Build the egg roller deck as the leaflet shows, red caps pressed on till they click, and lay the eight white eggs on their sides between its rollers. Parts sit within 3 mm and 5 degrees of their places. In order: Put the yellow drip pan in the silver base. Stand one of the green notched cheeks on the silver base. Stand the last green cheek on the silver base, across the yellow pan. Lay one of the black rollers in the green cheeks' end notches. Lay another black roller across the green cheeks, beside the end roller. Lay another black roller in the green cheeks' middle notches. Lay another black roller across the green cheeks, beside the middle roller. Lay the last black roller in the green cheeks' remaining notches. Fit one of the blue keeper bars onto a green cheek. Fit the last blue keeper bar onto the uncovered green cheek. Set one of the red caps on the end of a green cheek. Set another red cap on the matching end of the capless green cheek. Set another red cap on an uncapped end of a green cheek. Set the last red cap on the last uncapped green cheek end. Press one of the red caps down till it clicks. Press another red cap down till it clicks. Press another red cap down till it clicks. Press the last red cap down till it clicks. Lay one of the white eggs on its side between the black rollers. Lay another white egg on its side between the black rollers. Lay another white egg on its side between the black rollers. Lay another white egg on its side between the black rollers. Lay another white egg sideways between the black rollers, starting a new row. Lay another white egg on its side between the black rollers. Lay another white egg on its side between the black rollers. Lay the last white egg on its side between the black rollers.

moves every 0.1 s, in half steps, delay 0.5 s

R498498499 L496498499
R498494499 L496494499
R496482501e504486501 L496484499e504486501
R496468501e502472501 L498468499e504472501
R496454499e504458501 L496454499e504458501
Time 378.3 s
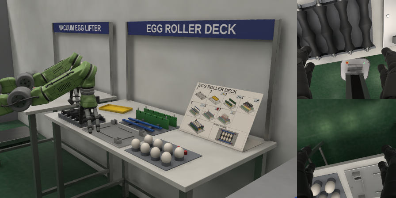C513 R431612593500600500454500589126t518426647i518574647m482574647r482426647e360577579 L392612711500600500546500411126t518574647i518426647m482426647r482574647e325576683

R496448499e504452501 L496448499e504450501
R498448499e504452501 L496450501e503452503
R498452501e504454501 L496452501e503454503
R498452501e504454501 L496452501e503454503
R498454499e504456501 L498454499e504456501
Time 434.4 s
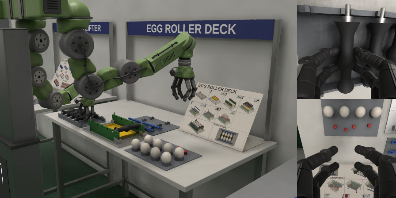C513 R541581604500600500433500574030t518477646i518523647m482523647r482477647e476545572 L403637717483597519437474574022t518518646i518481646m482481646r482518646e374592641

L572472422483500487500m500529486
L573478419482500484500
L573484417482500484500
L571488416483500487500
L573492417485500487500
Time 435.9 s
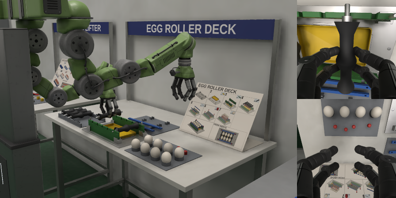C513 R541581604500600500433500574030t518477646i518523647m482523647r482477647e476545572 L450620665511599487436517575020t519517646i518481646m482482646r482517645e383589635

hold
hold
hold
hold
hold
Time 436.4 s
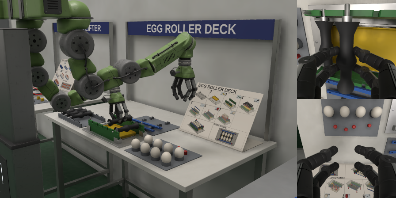C513 R541581604500600500433500574030t518477646i518523647m482523647r482477647e476545572 L463624650518596478437528573020t519517646i518481646m482482646r482517645e387594634

L498508499
L496518499500502500500
L496524499t499480491i501530485m501529486r501472487
L498522499
L498518499
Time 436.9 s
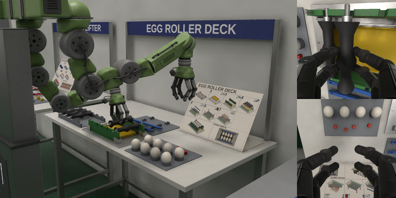C513 R541581604500600500433500574030t518477646i518523647m482523647r482477647e476545572 L463624650519596478438529573020t519517646i518481646m482482646r482517645e387594634

L496512501
L496506499
hold
Li501530486m501529486r501473487
Li501530486m501529486r501472487
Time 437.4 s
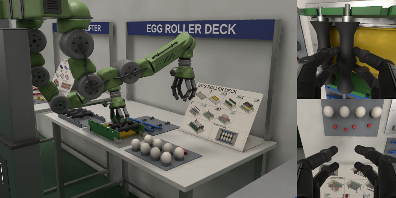C513 R541581604500600500433500574030t518477646i518523647m482523647r482477647e476545572 L463630650518596477438529573020t519517646i518481646m482482646r482517645e385595633

L498502499t499485493i501523490m501522490r501479491
Lt500495499i500508498m500508498r500492498
Lt500501500i500499500m500499500r500501500
Lt500501500i500499500m500499500r500501500
Lt500502500i500499500m500499500r500501500
Lt500502500i500499500m500499500r500502500
Lt500503500i500497500m500497500r500503500
hold
Lr500502500
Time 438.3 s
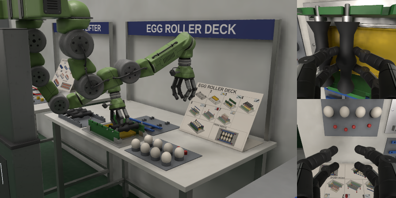C513 R541581604500600500433500574030t518477646i518523647m482523647r482477647e476545572 L463630650519596478438529573023t519519646i518480646m482480646r482519646e385595633

Lt500502500r500502500
L496494501i500499500m500499500r500502500
L493478504m500499500
L489460511t500501500
L482454520m500499500
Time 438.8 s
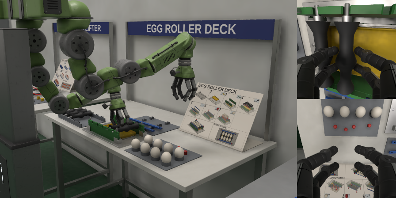C513 R541581604500600500433500574030t518477646i518523647m482523647r482477647e476545572 L463631650518596477438529573030t519522646i518476646m482477646r482522646e385595633

L473458530503500503500r500501500
L455474550508500508500
L437488568513500512500
L428498578513500512500
L425502581513500512500
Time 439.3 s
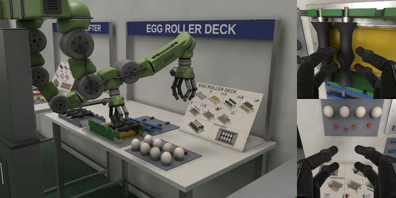C513 R541581604500600500433500574030t518477646i518523647m482523647r482477647e476545572 L461624652519596478438529573033t519524646i518476646m482476646r482524646e385594634

L423504580513500512500
L423504580513500512500
L425506581515502513500
L425506581515502513500
L425504581515500513500
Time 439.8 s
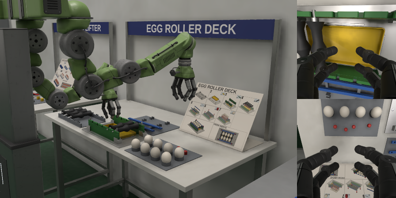C513 R541581604500600500433500574030t518477646i518523647m482523647r482477647e476545572 L446621670511599487436517575033t519525646i518475646m482475646r482525646e381589636

L425504581515498513500
L425504581517500513500
L425506581517500513500
L425504581515500513500
L425504581515500513500
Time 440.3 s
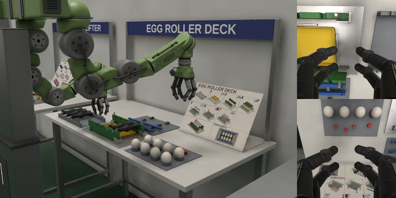C513 R541581604500600500433500574030t518477646i518523647m482523647r482477647e476545572 L427622691501600498436502577033t519525646i518475646m482475646r482525646e377586639

L426506579515500513500
L428510578514500510500
L443520561512500510500
L459532542510500507500
L476544525507500504500
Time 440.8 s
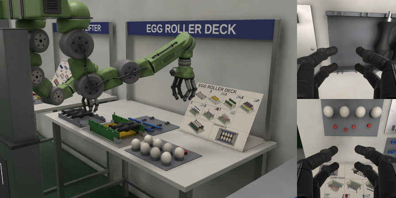C513 R541581604500600500433500574030t518477646i518523647m482523647r482477647e476545572 L408624713491599511436486576033t519525646i518475646m482475646r482525646e375587644

L486548515
L492542508
L495532505
L498516501
L498506499
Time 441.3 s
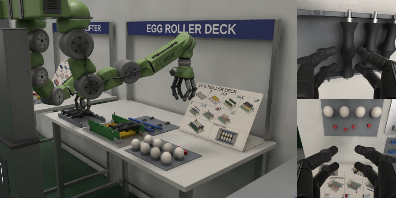C513 R541580604500600500433500574030t518477646i518523647m482523647r482477647e476545572 L395631727484597519438475574033t519525646i518475646m482475646r482525646e374590647

hold
hold
Lt499499500i500502500m500502500r500498500
Lt499493500i500504500m500504500r500493500
Lt500494500i500504500m500504500r500491500
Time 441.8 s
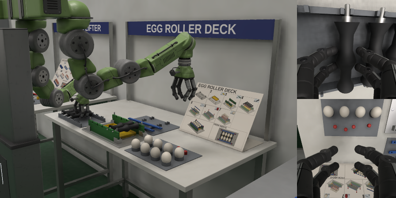C513 R541581604500600500433500574030t518477646i518523647m482523647r482477647e476545572 L393638729484597519438475574033t519525646i518475646m482475646r482525646e373591647

Li500504500m500504500r500496500
Lt500501500i500501500m500504500r500496500
Lt500497500i500505499m500505499r500495499
Lt500488496i500517494m500516494r500483494
Lt500480492i500528488m500527488r500473487
Lt500485494i500523491m500522491r500478490
Lr500479491
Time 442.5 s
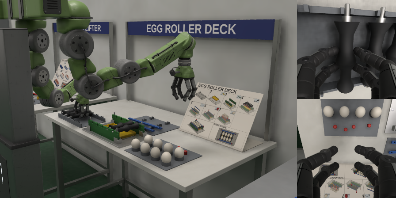C513 R541581604500600500433500574030t518477646i518523647m482523647r482477647e476545572 L393638729484597520438475574025t519520646i518478647m482479647r482519646e373591647

L499492498i500522491
L499472498m500522491
L501452496i500523490
L516442482497500497500t500485494i500525490m500524490r500477490
L534442462493500494500t500484493i500526489m500526489r500476489
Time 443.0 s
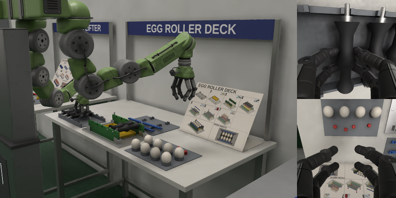C513 R541581604500600500433500574030t518477646i518523647m482523647r482477647e476545572 L393638729484597520438475574021t519517646i518480646m482481646r482517646e373591647

L552450440488500492500t500482492i500529487m500528487r500473487
L565462425484500489500i500528487
L573472419483500487500m500527487
L573478417483500485500
L573484417483500485500
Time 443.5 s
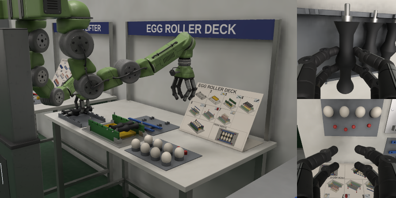C513 R541580604500600500433500574030t518477646i518523647m482523647r482477647e476545572 L397627725486597518437477574021t519517646i518480646m482481646r482517646e374589647

L574490415483498487500
L574494415483498487500
L576496413485500487500
L574500413485500487500
L574502415483500487500
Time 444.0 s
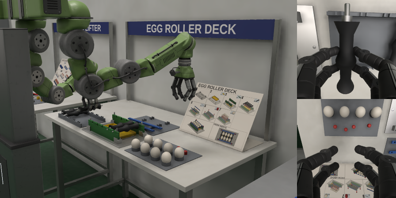C513 R541581604500600500433500574030t518477646i518523647m482523647r482477647e476545572 L415620704497600505436494576020t519517646i518481646m482481646r482517646e376585642

L574502415483500487500
L574502415483500485500
L571506418485500487500
L565508425487500488500
L550514441488500490500
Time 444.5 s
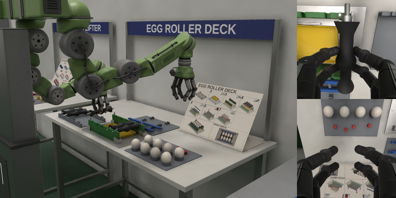C513 R541581604500600500433500574030t518477646i518523647m482523647r482477647e476545572 L435620682507599492435511576020t519517646i518481646m482481646r482517646e378586637

L531518463492500492500
L514512481495500495500
hold
hold
hold
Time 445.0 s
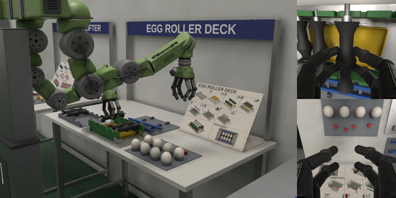C513 R541581604500600500433500574030t518477646i518523647m482523647r482477647e476545572 L453622662516597480437526573020t519517646i518481646m482481646r482517646e383592636

Lt499482492i501527487m501526488r501473487
L498500499
L498508499
L498518501501500498500
L498524501
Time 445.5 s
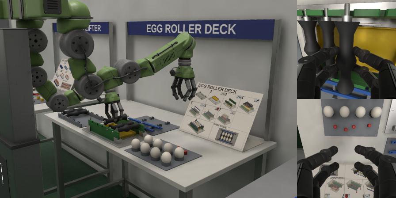C513 R541581604500600500433500574030t518477646i518523647m482523647r482477647e476545572 L455624660519596478438528573020t519517646i518481646m482481646r482517646e383593635

L498524499
L498518499
L496512499i501528487m501526488r501473487
L496506499
hold
Lt499482492i501528487m501527488r501473487
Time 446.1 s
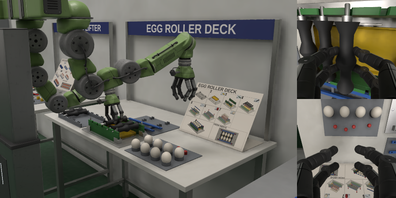C513 R541581604500600500433500574030t518477646i518523647m482523647r482477647e476545572 L455629660519596478438529573020t519517646i518481646m482481646r482517646e381595635

Li501528487m501527488r501473487
Lt499486494i501522491m501521491r501479491
Lt500495499i500508498m500507498r500493498
Lt500501500i500499500m500499500r500501500
Lt500501500i500499500m500499500r500501500
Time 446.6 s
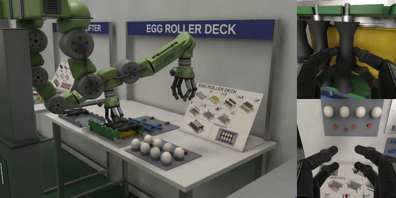C513 R541581604500600500433500574030t518477646i518523647m482523647r482477647e476545572 L455631660519596479438529573020t519517646i518481646m482481646r482517646e381595634

Lt500502500i500499500m500499500r500501500
L498502499t500502500i500499500m500499500r500502500
Lt500504500i500497500m500497500r500503500
Lt500503500r500503500
Li500498500m500498500r500503500
Lt500502500r500503500
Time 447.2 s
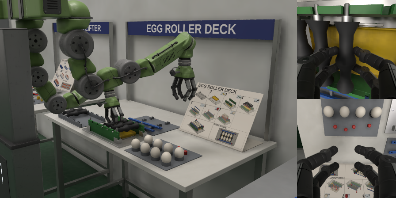C513 R541581604500600500433500574030t518477646i518523647m482523647r482477647e476545572 L455631660519596479438529573024t519519646i518478646m482479646r482519646e381596634

L496494501m500499500r500503500
L495478505
L489460509t499501500
L480452519501500502500i500499500
L470458531503500503500
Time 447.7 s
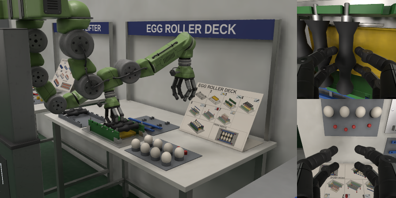C513 R541581604500600500433500574030t518477646i518523647m482523647r482477647e476545572 L455631660519596479438529573031t519523646i518476646m482476646r482522646e381596634

L452474551508500508500
L435490569511500511500
L426498579513500512500
L425502583513502512500
L425504581513502512500
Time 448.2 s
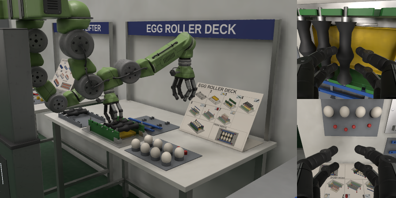C513 R541581604500600500433500574030t518477646i518523647m482523647r482477647e476545572 L452623663519596479438528573033t518524646i518475646m482475646r482525646e381593636

L425504581513500512500
L423504582515500513500
L423504582515500513500
L423504582515500513500
L425504583515500513500
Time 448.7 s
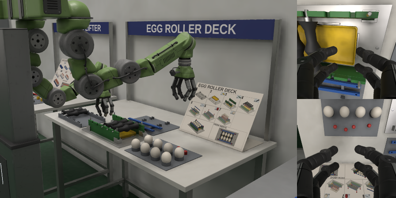C513 R541581604500600500433500574030t518477646i518523647m482523647r482477647e476545572 L435621682510599489436515576034t518525646i518475646m482475646r482525646e378587638

L425506583515500513500
L425504583515500513500
L425504581515500513500
L423504580515500513500
L425504581513500512500
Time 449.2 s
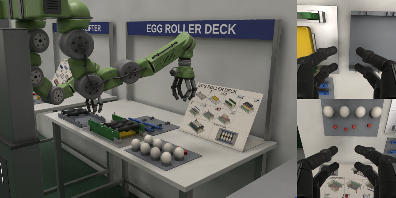C513 R541581604500600500433500574030t518477646i518523647m482523647r482477647e476545572 L416623704500600500436500577034t518525646i518475646m482475646r482525646e375586643

L428508579514500510500
L442518565512500510500
L458532546510500509500
L473542528
L486548515506500502500
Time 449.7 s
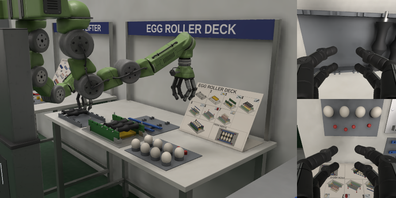C513 R541581604500600500433500574030t518477646i518523647m482523647r482477647e476545572 L396624726490599512436485576034t518525646i518475646m482475646r482525646e374586652

L492544508
L495534505
L498518501
Le501470498
hold
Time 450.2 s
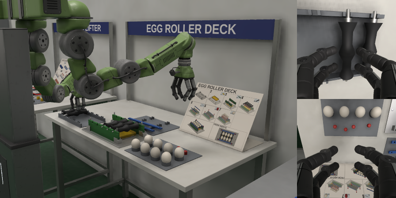C513 R541580604500600500433500574030t518477646i518523647m482523647r482477647e476545572 L385632739483597518438476574034t518525646i518475646m482475646r482525646e372588655

hold
hold
hold
hold
L499498498
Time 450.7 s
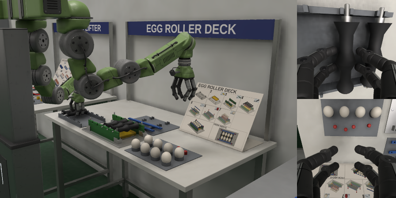C513 R541581604500600500433500574030t518477646i518523647m482523647r482477647e476545572 L384638740483597520438474574034t518525646i518475646m482475646r482525646e372589655

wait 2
L501498498
Lt500499500i500502500m500502500r500498500
Lt500493500i500505500m500504500r500496500
Lt500496500
Lt500496500i500505500m500504500r500496500
Lt500502500i500505500m500504500r500496500
Li500499500m500504500
Lt501500500i500501500m500501500r500500501
L498498499t500490497i500513495m500512496r500488496
L498494499t500483494i500523490m500521491r500478491
